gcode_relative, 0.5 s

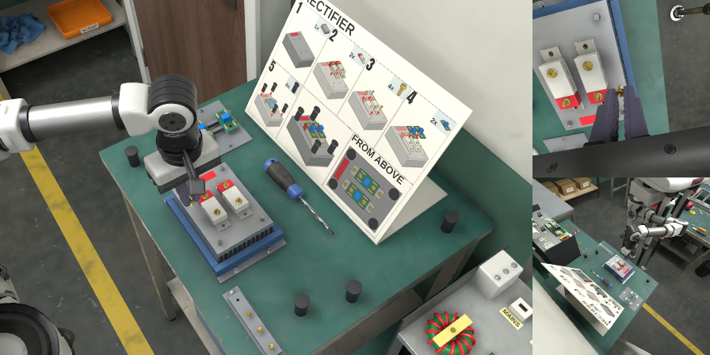R 515 272 116, -1 0 -100, -98 -21 1, 8. Base. Camera 429 -288 906, 23 55 -80, 93 -38 0

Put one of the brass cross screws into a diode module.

G91 G1 X20.0 Y30.8 Z-22.4 A0.0 B0.0 C0.0 S0.1
